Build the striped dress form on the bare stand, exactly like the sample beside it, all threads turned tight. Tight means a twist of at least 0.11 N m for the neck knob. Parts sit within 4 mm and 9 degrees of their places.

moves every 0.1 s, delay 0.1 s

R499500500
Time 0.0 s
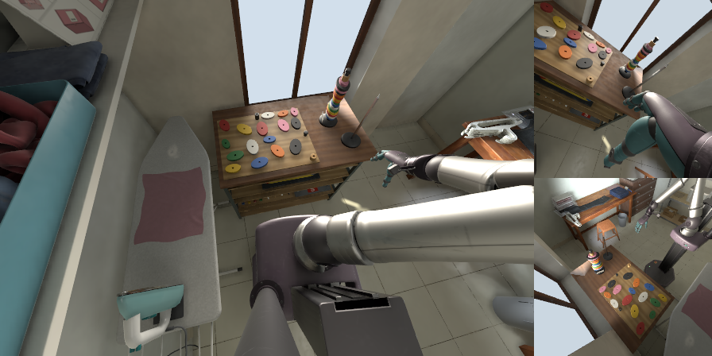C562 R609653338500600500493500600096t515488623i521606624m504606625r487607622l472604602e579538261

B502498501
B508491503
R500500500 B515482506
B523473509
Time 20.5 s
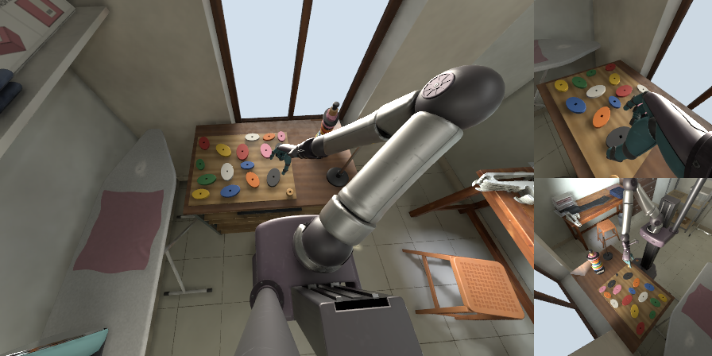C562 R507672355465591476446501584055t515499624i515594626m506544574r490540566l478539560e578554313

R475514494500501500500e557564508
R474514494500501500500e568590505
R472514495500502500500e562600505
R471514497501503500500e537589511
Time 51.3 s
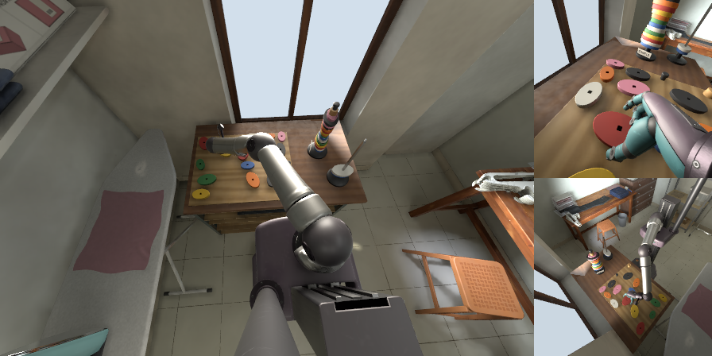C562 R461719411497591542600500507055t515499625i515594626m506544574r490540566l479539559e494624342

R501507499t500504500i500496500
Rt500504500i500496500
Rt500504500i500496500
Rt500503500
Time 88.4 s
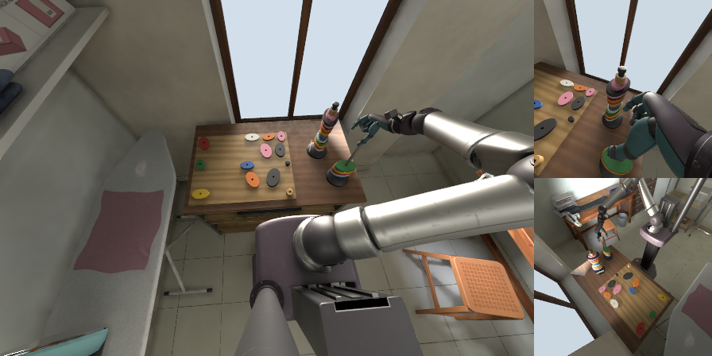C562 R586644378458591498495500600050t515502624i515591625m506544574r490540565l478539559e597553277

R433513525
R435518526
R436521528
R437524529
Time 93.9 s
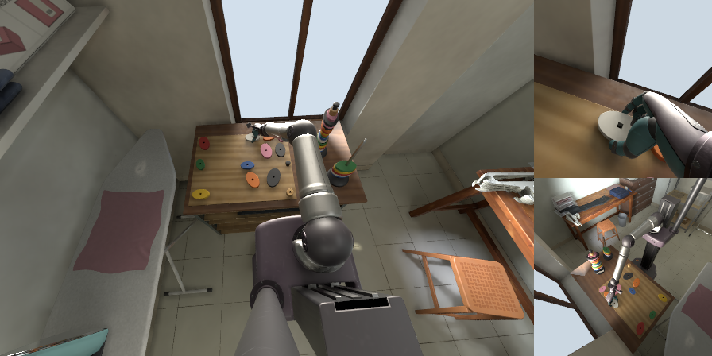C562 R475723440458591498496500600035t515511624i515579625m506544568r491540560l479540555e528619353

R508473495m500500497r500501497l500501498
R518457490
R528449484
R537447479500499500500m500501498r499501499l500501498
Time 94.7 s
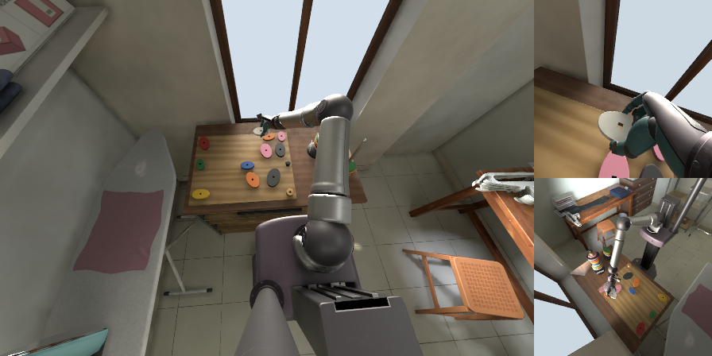C562 R494695429458591498495500600035t515512624i514579625m506545563r490542557l478542551e551588348

R550456471
R550458471
R551459471
R551460471
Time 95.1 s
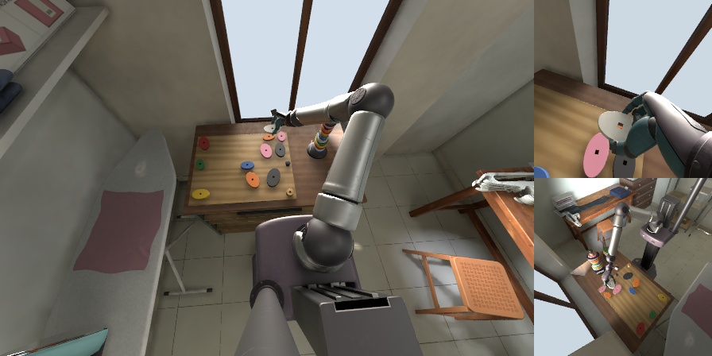C562 R508683421458591498495500600035t515512624i514579625m506545563r490542556l478542551e562577340

R551461470
R551461470
R551462470
R552462470
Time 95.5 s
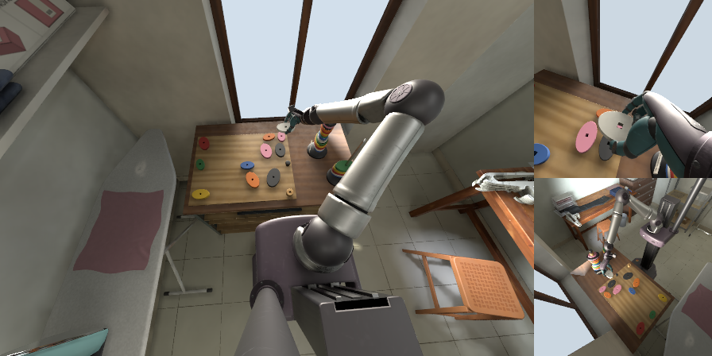C562 R525670412458591498495500600035t515512624i514579625m506545563r490542556l478542551e575567327

R552463469
R552464469
R552464469
R552465469e515481452
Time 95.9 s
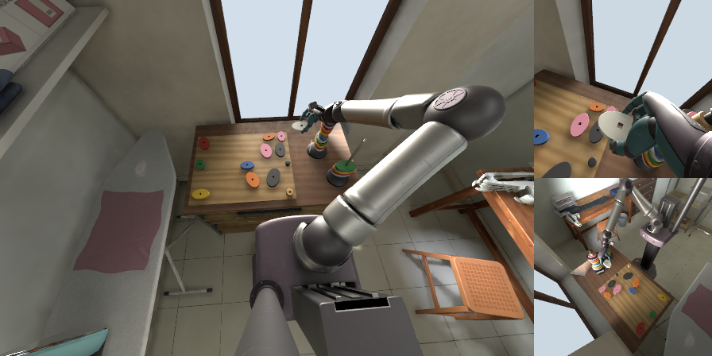C562 R542658402458591498495500600035t515512624i514579625m506545563r490542556l478542551e585558311

R553465469e511482453
R553466468e509484454
R554467468e507487456
R554469467500499500500e506489458
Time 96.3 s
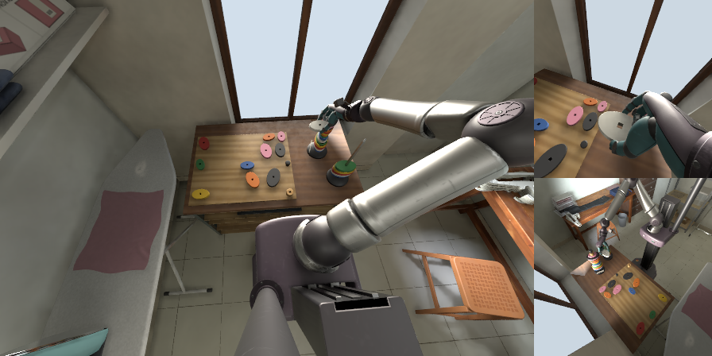C562 R562645391458591498495500600035t515512624i514579625m506545563r490542556l478542551e590551291

R555471467
R555475466
R557479465
R558486466
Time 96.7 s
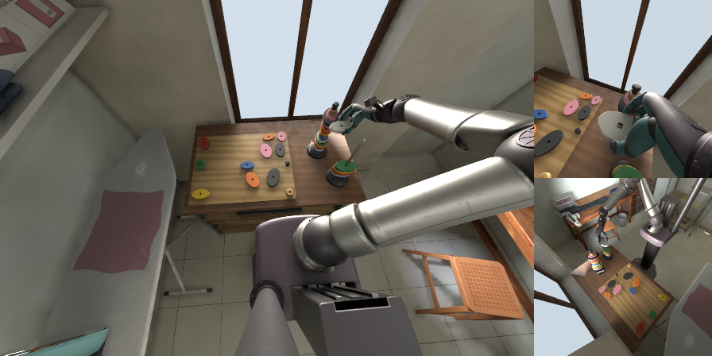C562 R578638382458591498494500600035t515512624i514579625m506545563r490542556l478542551e591549281

R557494467
R549503473
R537509479
R522508488
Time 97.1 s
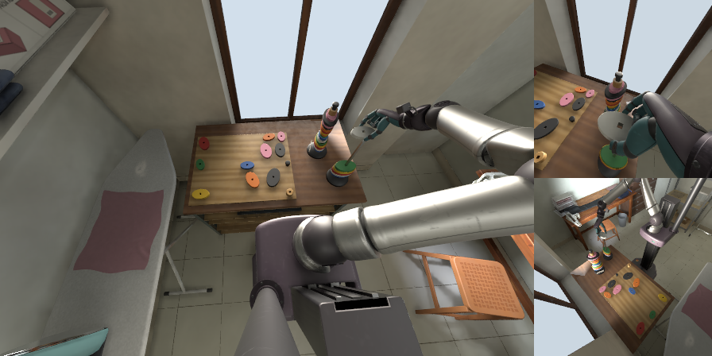C562 R597637371458591498494500600035t515512624i514579625m506545563r490542556l478542551e595551272

hold
R502501498
hold
hold
hold
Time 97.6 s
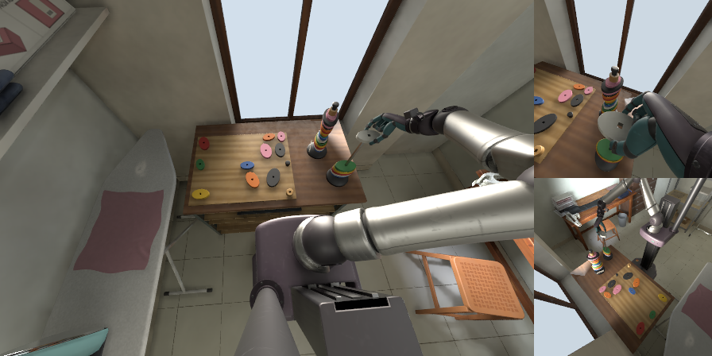C562 R600638370458591498494500600035t515512624i514579625m506545563r490542556l478542551e597552271

hold
R498499499
R497499499
hold
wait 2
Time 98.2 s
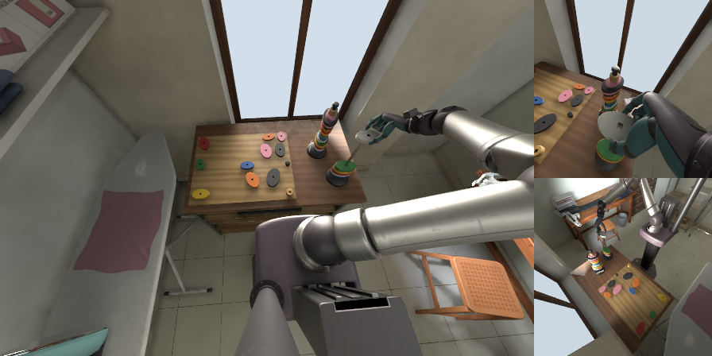C562 R600638370458591498494500600035t515512624i514579625m506545563r490542556l478542551e596552271

R499505500500499501500
R499510501500498501500
R499516501
R499520500
R499526499
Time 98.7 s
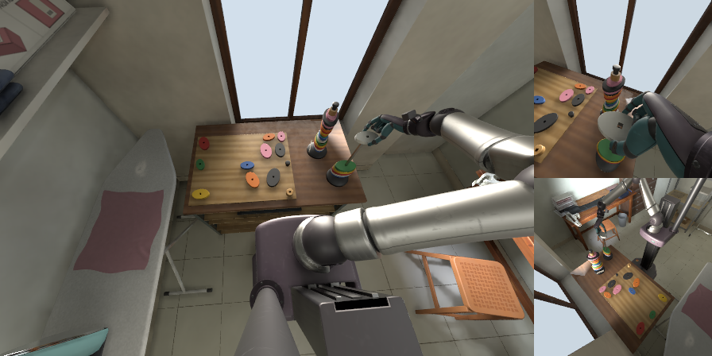C562 R600641370457590497493500600035t515512624i514579625m506545563r490542556l478542551e598554272

R499532499
R499543499
R499553499
R499561499
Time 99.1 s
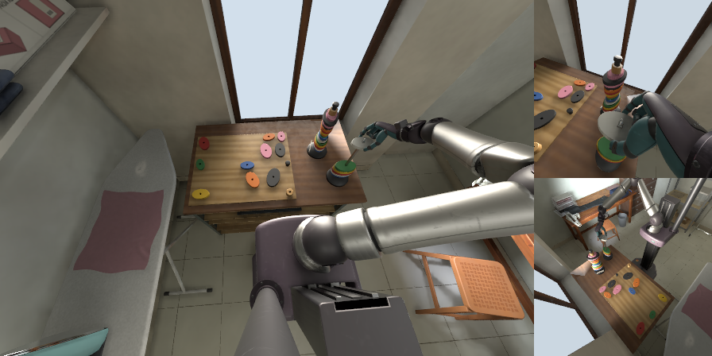C562 R600651371457590497492500600035t515512624i514579625m506545563r490542556l478542551e603560274

R499564499
R499564499
R499562499
R499554499
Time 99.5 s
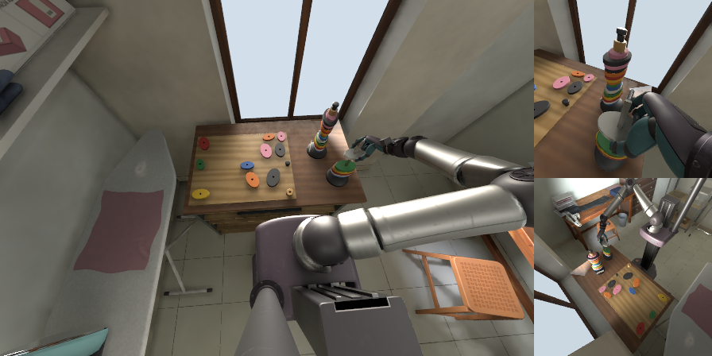C562 R600672370457590497492500600035t515512624i514579625m506545563r490542556l478542551e610572277

R499544499
R499532499
R499523499
R499513499
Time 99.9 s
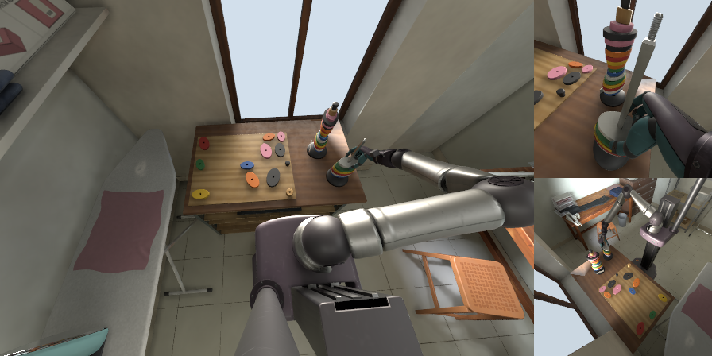C562 R600688370457590497492500600035t515512624i514579625m506545563r490542556l478542551e615584280

R499506499
hold
hold
R499500499t501515499i502487499r500501500
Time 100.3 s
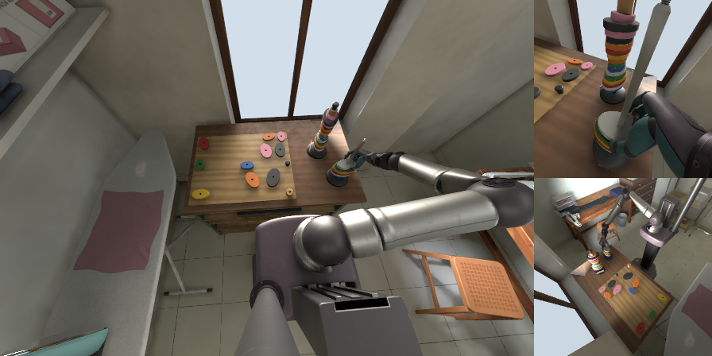C562 R600692370457590497492500600035t515512624i514579625m506545563r490542556l478542551e616587281

R500498499t500505500i500496500r500501500
R502486499t500499500i500501500r500499500
R504470500t500496500i500503500r500499500
R506451500t500495500i500504500
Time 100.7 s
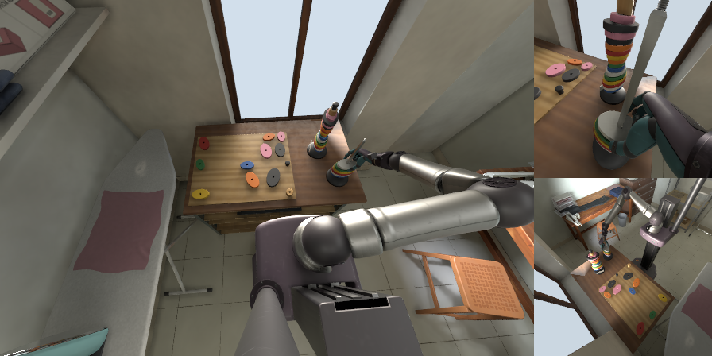C562 R600688370457590497493500600038t515510625i514582625m506545563r490542556l478542551e615584280

R506438500t500494500i500507500m500499505r500499504l501498502
R506431500t500497500i500505500m500498507l501497503
R504429500500499500500m500498508r500499507l500499504
R500428501t500501500m500500506l500499503
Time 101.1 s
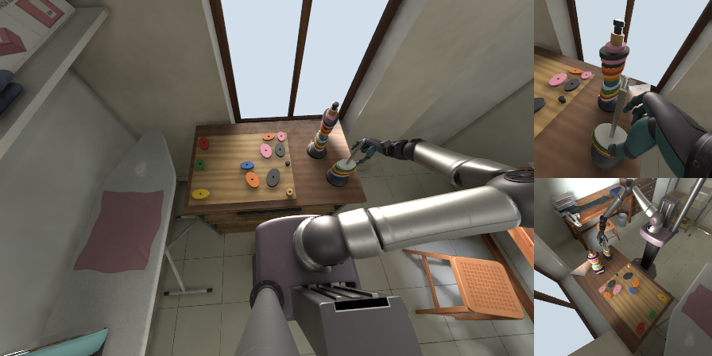C562 R602670371458590497493500600045t515505625i515587625m506543568r490541560l479539553e611574278

R493431502m500501504r500500504
R481441505l500500502
R467456507r500500502l500500502
R452476510m500500501
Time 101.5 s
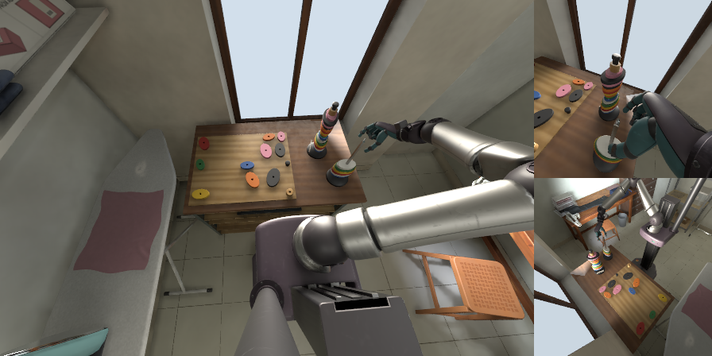C562 R600649372458591497492500600045t515506625i515587625m506544573r490541564l478539556e602560275

R442495512500499500500l500500502
R435511513
R434521513l501500502
R435527512500500500500
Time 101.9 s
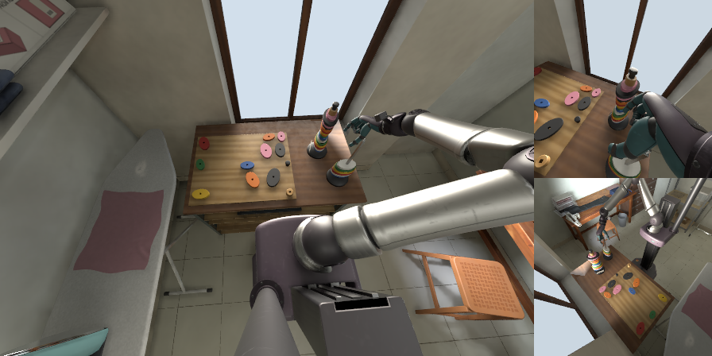C562 R579648377458591496491500600045t515506625i515588625m506544574r490540566l478539559e596553279

R436530510
R437533508500501500500
R437535507
R438537505
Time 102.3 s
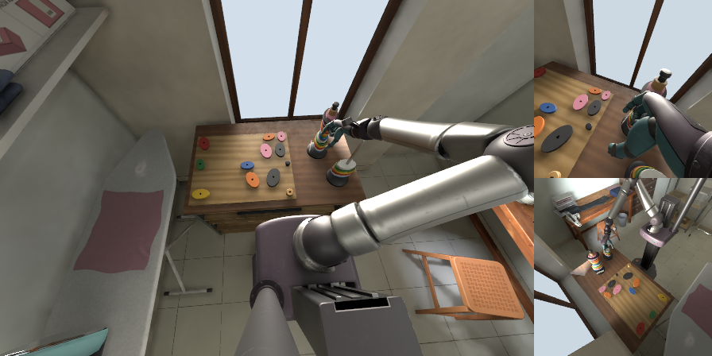C562 R560657380457590496491500600045t515506625i515588625m506544574r490540566l479539560e596555286

R439539504
R441540502500501500500
R442541502
R442541501500502499500
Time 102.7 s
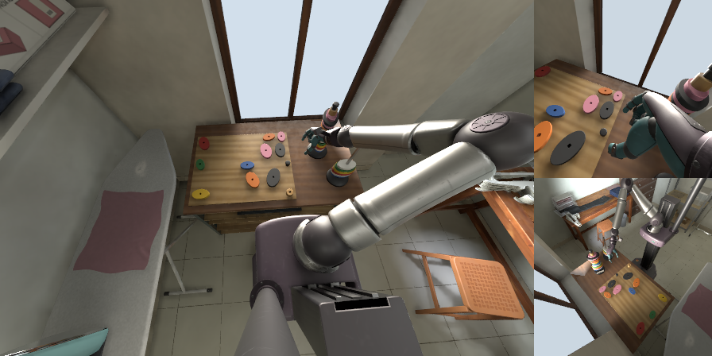C562 R540670381457590496492501600045t515506625i515588625m506544574r490540566l479539560e596561299

R440540502
R439538502
R439537503501501500500
R438535503501501500500
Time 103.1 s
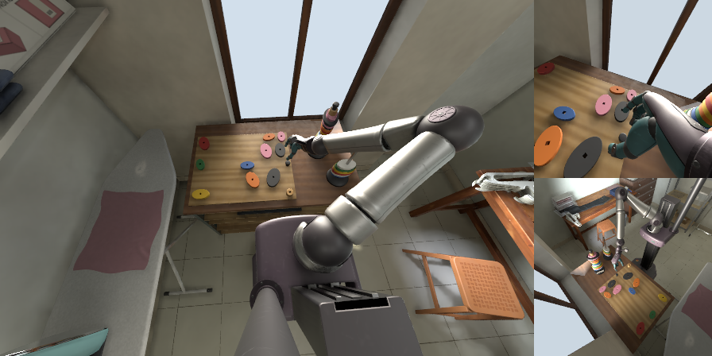C562 R521684382458591496493501600045t515506625i515588625m506544574r490540566l479539560e593572315

R437534504
R436532505
R435531505e457537545
R436531505e455538541
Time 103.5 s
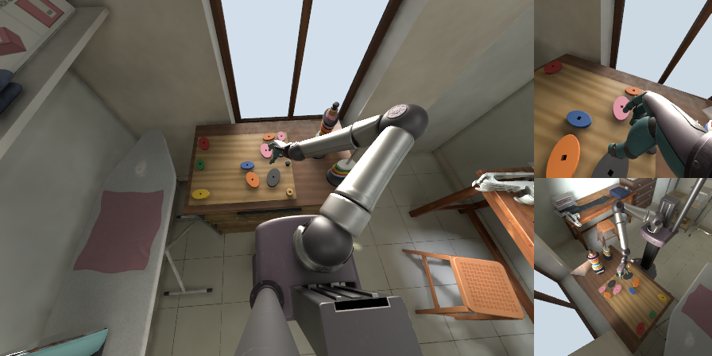C562 R500695384458591497494500600045t515506625i515588625m506544574r490540566l479539560e584585332

R437532505500501500500e452539537
R439534505e453542532
R444537505
R456536504
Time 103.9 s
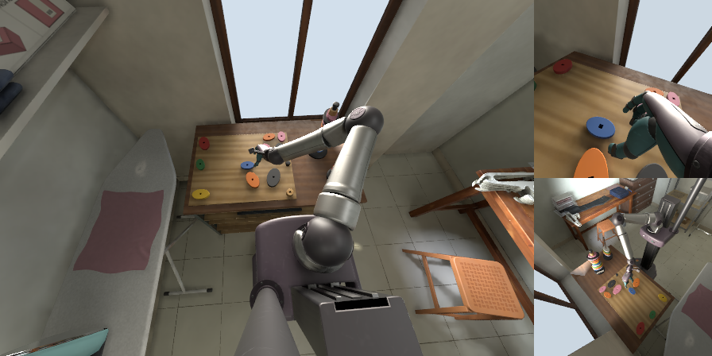C562 R477708386458591497495501600045t515506625i515588625m506544574r490540566l479539560e565601347

R471532502
R486522500
hold
hold
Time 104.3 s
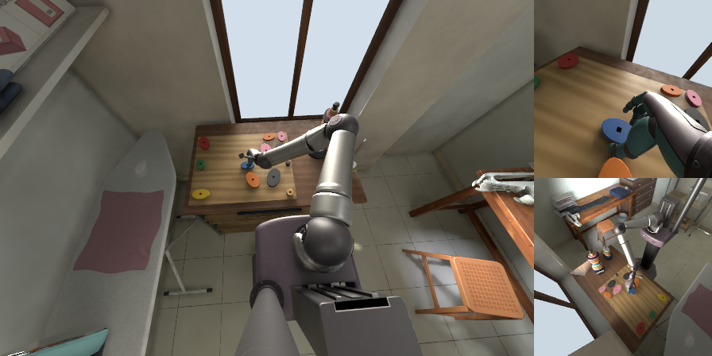C562 R470717387458591497495501600045t515506625i515588625m506544574r490540566l479539560e559610350

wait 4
R502498500
hold
hold
hold
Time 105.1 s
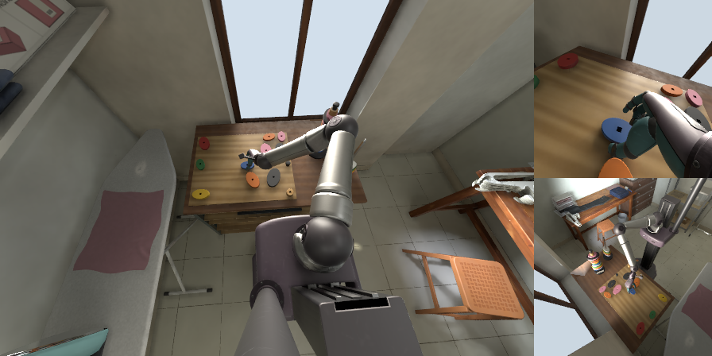C562 R470717387458591498495500600045t515506625i515588625m506544574r490540566l479539560e559610350

hold
R501509499t500503500i500495500
R501517499
R501520499500499500500t500503500i500495500
R501515499t500503500i500495500
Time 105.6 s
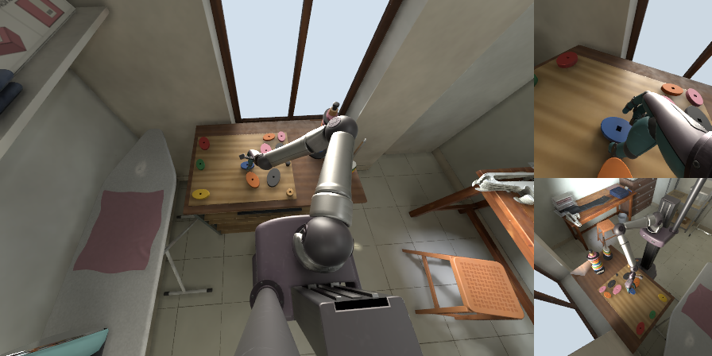C562 R470720387458591497495500600040t515508625i515583625m506544574r490540566l479539560e558614350

Rt500503500i500495500
Rt500503500i500495500
Rt500503500i500495500
Rt500504500i500495500
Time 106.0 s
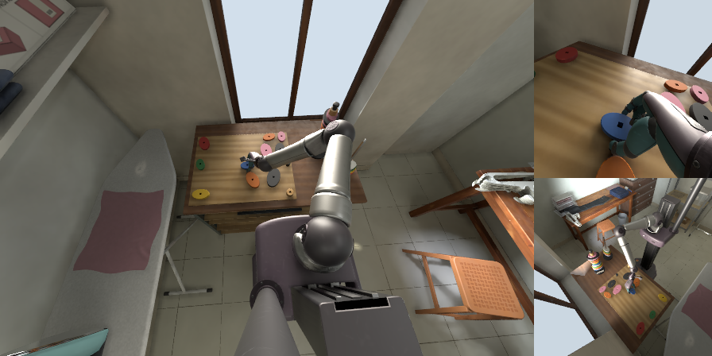C562 R470723387458591497494500600035t515511625i515578625m506544574r490540566l479539560e559616350

Rt500504500i500495500
Rt500500499i501499500
Rt500506499i501493499m500500499l500500499
Rt501513499i502486498m500500497r500500497l500500497
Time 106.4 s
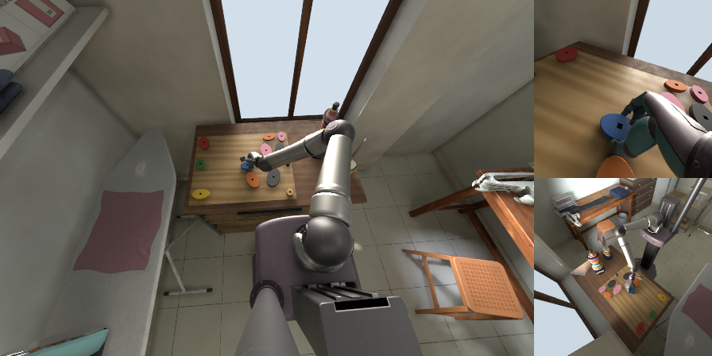C562 R470723387458591497494500600033t515512624i515576626m506544574r490540566l479539560e559616350

R500500499t501518498i502482496
Rm500500497r500500497
Rt501519497i501482496m500500497r500500497l501501498
R501498499m500500497l501501498
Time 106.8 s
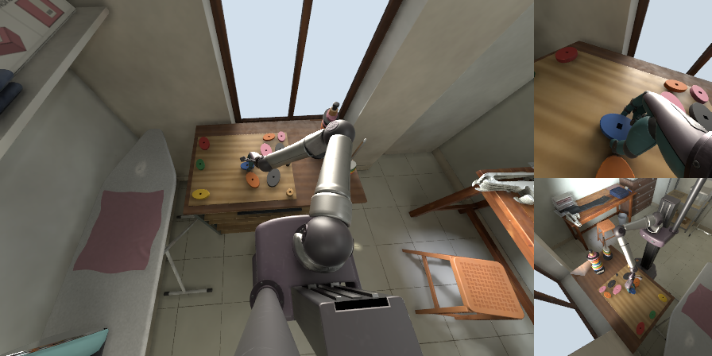C562 R470723387458591497494501600030t515514624i515574625m506544570r490540562l479539556e558616350

R505487499m500500497r500500497l501501498
R512475500m500500497r500500497l500500498
R526463502e524465491
R540458503m500500497r499501497l500500498
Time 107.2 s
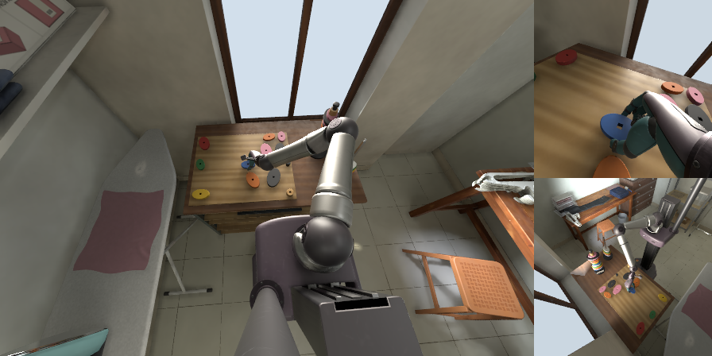C562 R473717387458591497494500600030t515514624i514574625m506544566r491540559l479540554e562609349

R552458504
R558460504
R561464503500501500500i503482496m500501498r500501499l500501499
R561466502
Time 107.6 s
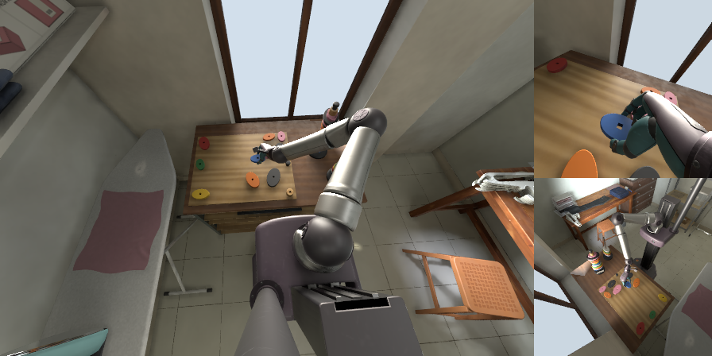C562 R488705389458591498494500600030t515514624i514574625m506544564r490541557l479540552e571598343

R561466499
R561466497r500501499l500501499
R561465494
R560464493
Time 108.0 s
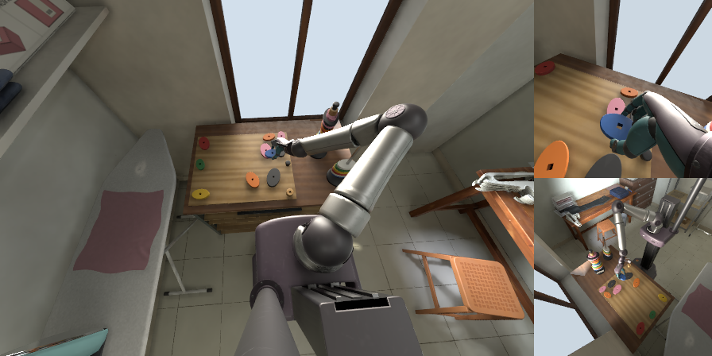C562 R509693389458591498495500600030t515514624i515574625m506545563r490542556l478542551e584585332

R559463490
R558462488
R557461486
R557461485500499500500
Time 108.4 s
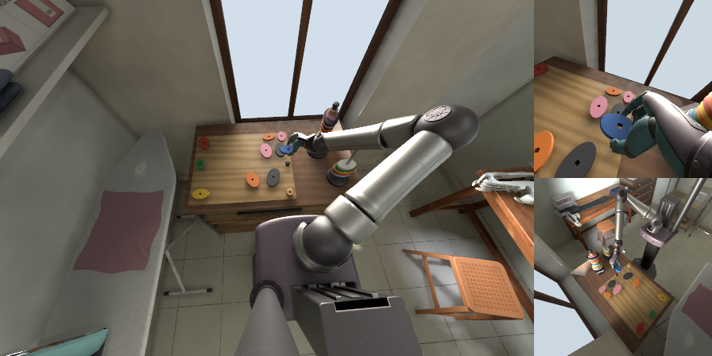C562 R531680386458591498495500600030t515514624i515574625m506545563r490542556l478542551e594570312

R556461484
R555460484
R554459484e501472452
R554458485
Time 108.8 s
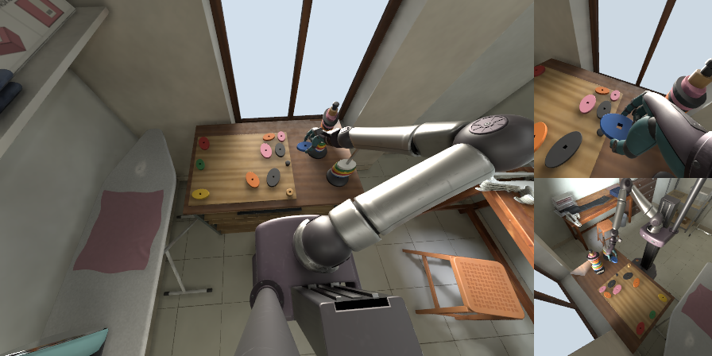C562 R549667381458591498494500600030t515514624i515574625m506545563r490542556l478542551e598561295

R553457485
R553456485
R552455485
R551455486
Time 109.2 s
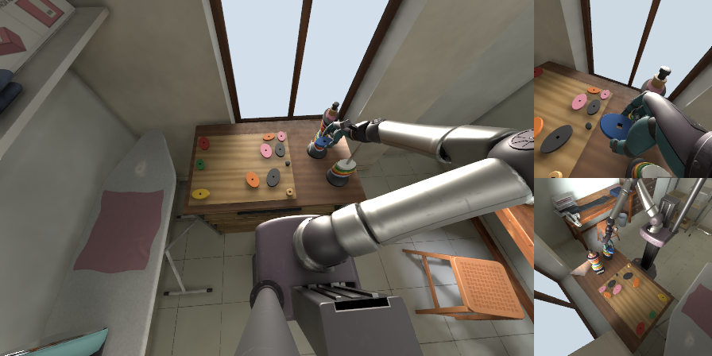C562 R565654377458591498494500600030t515514624i515574625m506545563r490542556l478542551e596554284

R551455486
R553458487
R556466487
R558477488
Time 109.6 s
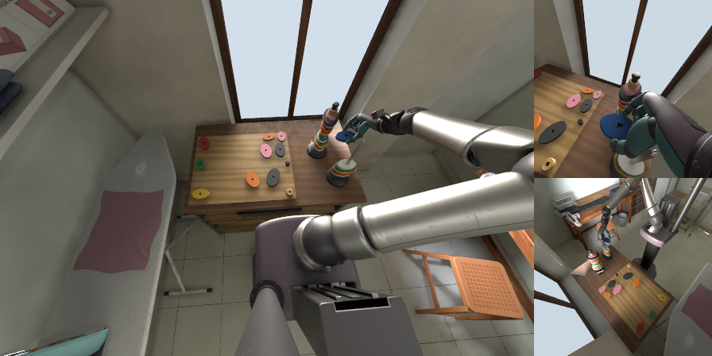C562 R584639373458591498494500600030t515514624i515574625m506545563r490542556l478542551e593549273

R551491490
R540502493
R524506496
R511505498
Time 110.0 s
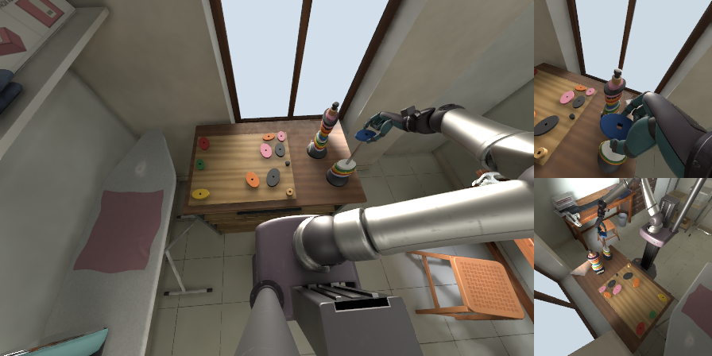C562 R598637370458591498494500600030t515514624i515574625m506545563r490542556l478542551e595551271

hold
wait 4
R498499499
R497499499
hold
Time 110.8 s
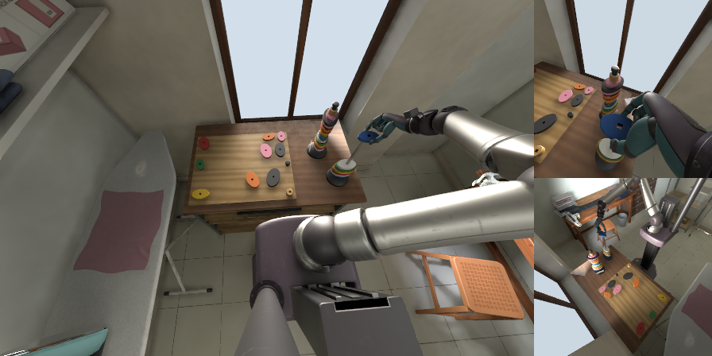C562 R600638370458591497494500600030t515514624i515574625m506545563r490542556l478542551e597552271

hold
hold
R499505501
R499511502500500499500
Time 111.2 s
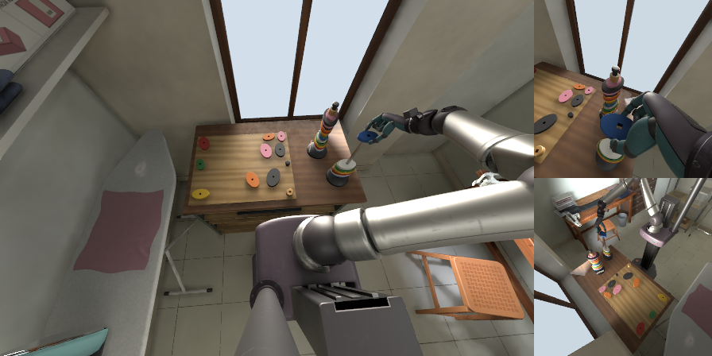C562 R600638370458591498494500600030t515514624i515574625m506545563r490542556l478542551e597552271

R499518502t502519497
R499522500
R499531499
R499541499
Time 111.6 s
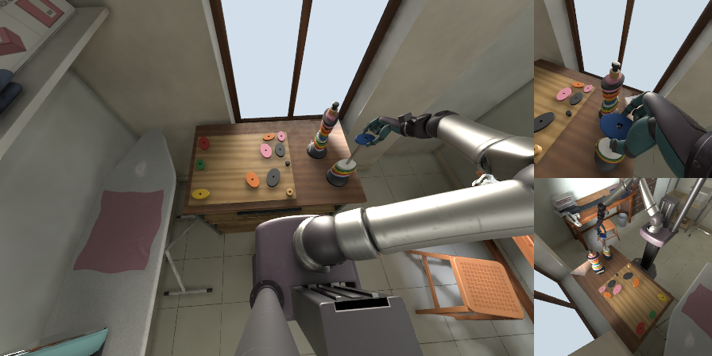C562 R600644371458591497494500600030t516514624i515574625m506545563r490542556l478542551e598555272

R499553499
R499562499
R499568499
R499569499
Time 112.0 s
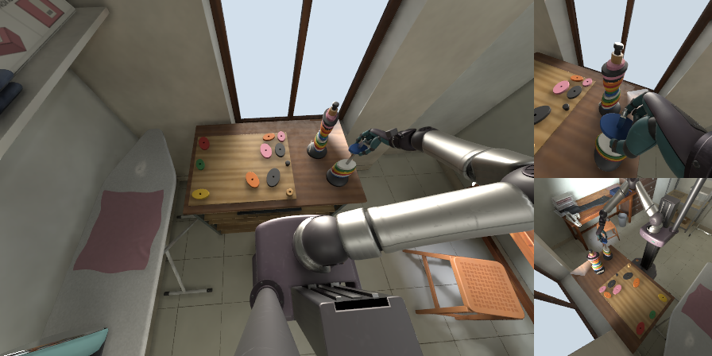C562 R600662371458591497494500600030t516514624i515574625m506545563r490542556l478542551e605563275

R499562499
R499553499
R499539499
R499528499
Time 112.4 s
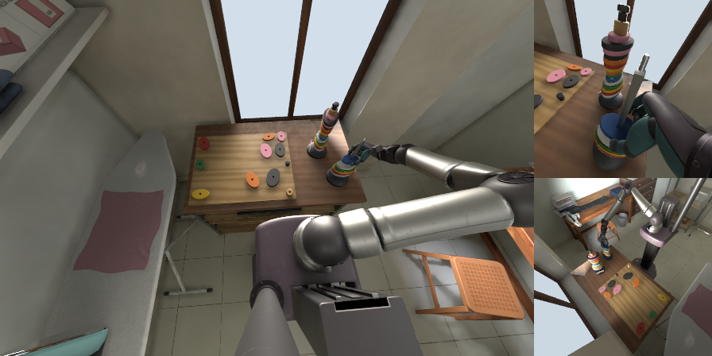C562 R600682371458591497494500600030t516514624i515574625m506545563r490542556l478542551e613578279

R499516499
hold
hold
hold
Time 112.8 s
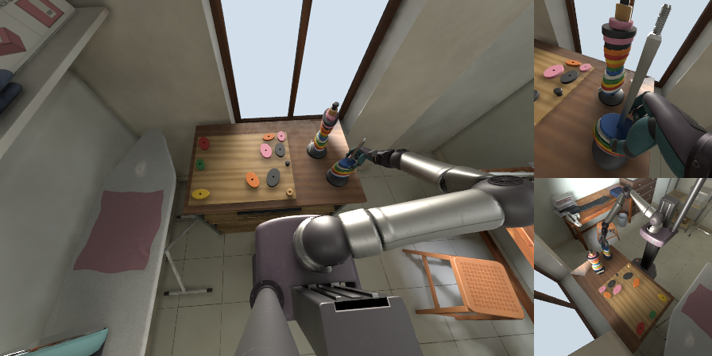C562 R600688371458591497494500600030t516514624i515574625m506545563r490542556l478542551e615583280

Rt501514498i501486497
R499497499t500505500i500495500
R502485499t500499500i500501500
R505469500500501500500t500497500i501503500
R507449500500503500500t500495500i500505500
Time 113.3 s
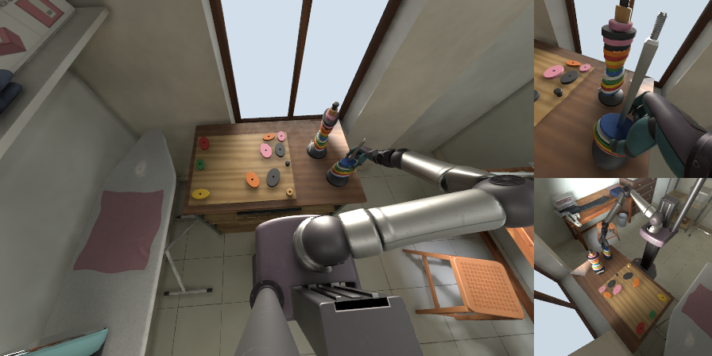C562 R600684371458591498495500600033t516512624i515576625m506545563r490542556l478542551e614581279

R506436500500505500500t499493500i500510500m500499505r500500503l500498503
R505429499500507500500t499497500i500508500m500498507r500499504l500499503
R502426500500508500500m500499509r500498507l501498506
R493428501500509500500i500501500m500500506r500500504l501499503
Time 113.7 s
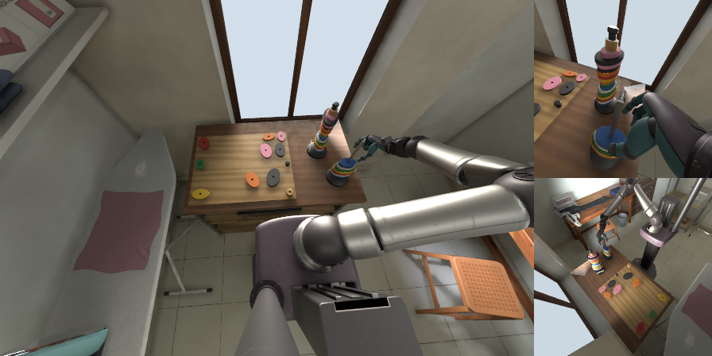C562 R603662371459591501502500600042t515507624i515585625m506543570r490541560l478540554e606565275

R481432502500510500500t500501500m500501504r500500504
R464444503500511500500r500500502l500500502
R448457504500512500500
R435474505500512501500m500500501r500500502
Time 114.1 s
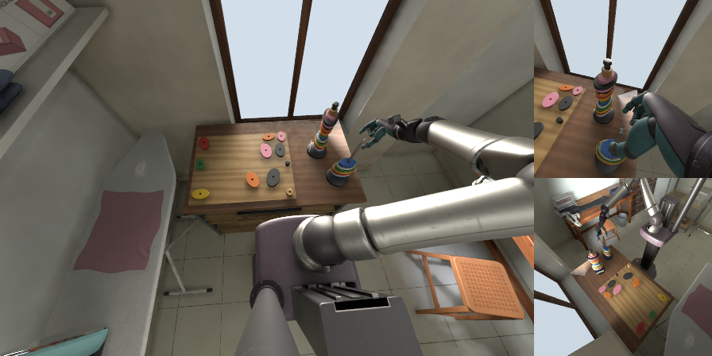C562 R596644372459591505512500599042t515508624i515585626m506544573r490541564l478540557e596552272

R429487506500512501500r500500502l500500502
R426498506500511501500
R426504506500511500500r500499501
R426509506500511500500l501499500
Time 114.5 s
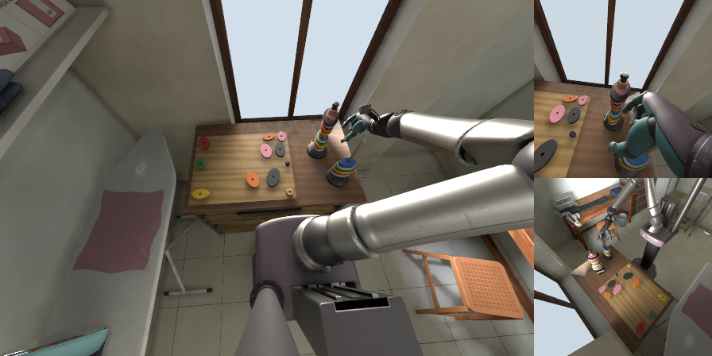C562 R573640375459591510526500597041t515508624i515585626m506544574r490541566l478540559e582540273

R427512506500511500500
R428516506500511500500
R428517506500511500500
R429520506500511500500
